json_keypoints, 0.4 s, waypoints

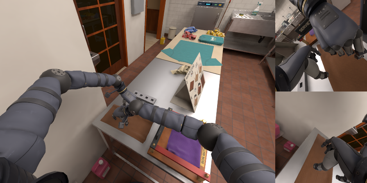R 451 207 78, 0 0 -100, 27 96 0, 46, tips 15 5 124, 15 89 125, 6 43 74, -10 40 66, -21 39 59. L 557 179 78, 0 0 -100, 28 96 0, 47, tips 15 -5 125, 15 -89 125, 7 -44 74, -10 -40 66, -21 -40 59. Base. Head 14 45. Camera 129 20 696, 69 17 -71, 24 -97 0
{"right": {"points": [450.4, 207.6, 198.0, 441.7, 175.4, 78.0, 459.4, 239.4, 78.0], "thumb": [15.2, 4.6, 124.4], "index": [15.2, 88.8, 125.3], "middle": [6.4, 43.3, 74.2], "ring": [-10.0, 39.9, 66.1], "little": [-21.5, 38.9, 59.3]}, "left": {"points": [557.2, 178.5, 197.6, 566.0, 211.0, 77.7, 547.7, 147.0, 77.5], "thumb": [14.9, -4.9, 124.6], "index": [15.0, -88.9, 125.5], "middle": [6.5, -43.9, 74.3], "ring": [-9.8, -40.0, 66.1], "little": [-21.5, -39.5, 59.1]}, "base": [0.0, 0.0, 0.000], "head": [0.244, 0.784]}

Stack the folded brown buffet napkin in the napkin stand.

{"right": {"points": [449.2, 208.0, 135.4, 441.2, 175.6, 15.5, 457.3, 239.6, 15.3], "thumb": [15.2, 4.7, 124.5], "index": [14.9, 88.2, 125.2], "middle": [6.4, 43.5, 73.7], "ring": [-10.1, 39.9, 66.3], "little": [-21.0, 39.1, 59.1]}, "left": {"points": [556.7, 181.0, 135.4, 565.3, 213.7, 15.6, 548.6, 149.8, 15.2], "thumb": [14.8, -5.0, 124.6], "index": [15.0, -89.1, 125.5], "middle": [6.5, -43.8, 73.7], "ring": [-9.9, -40.0, 66.2], "little": [-20.9, -39.5, 58.3]}}
